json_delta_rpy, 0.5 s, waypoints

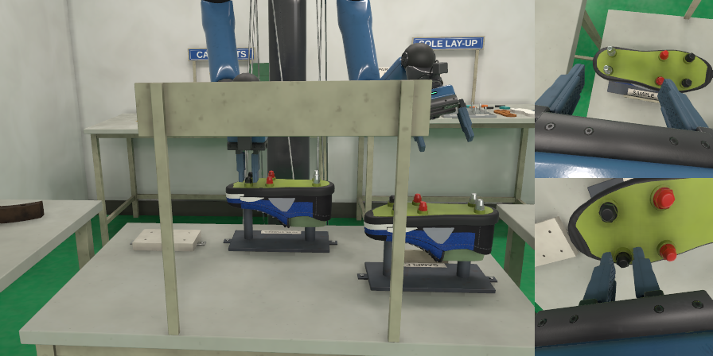R 547 -49 969, 0 0 -100, 4 100 0, 25. L 639 408 1085, 61 21 -77, 6 -97 -21, 94. Base. Camera 1803 151 1304, -96 -12 -26, -12 99 -2

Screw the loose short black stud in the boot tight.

{"right": {"position": {"x": -0.6, "y": -0.3, "z": 0.0}, "rotation": {"roll": -0.4, "pitch": 0.2, "yaw": 63.4}}, "left": {"position": {"x": -0.1, "y": -0.1, "z": 0.1}}, "base": {"forward": -0.2, "left": 0.1, "turn_left": 0.0}}
